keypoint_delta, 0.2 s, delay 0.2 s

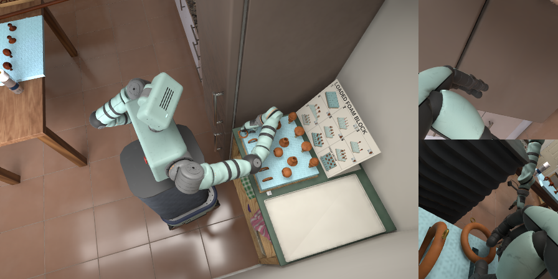R 167 1318 650, -7 100 0, -99 -7 9, 11, tips 14 23 91, 15 56 92, 5 36 62. L -350 1524 873, 3 94 33, -92 16 -36, 81, tips 13 10 103, 18 -89 104, 3 -90 105. Base. Camera 2216, -3 91 42, 100 3 0

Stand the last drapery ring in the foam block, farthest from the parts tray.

R520446477476500507472491525t500500500i500500500m500500500 L500500500500500500500500500
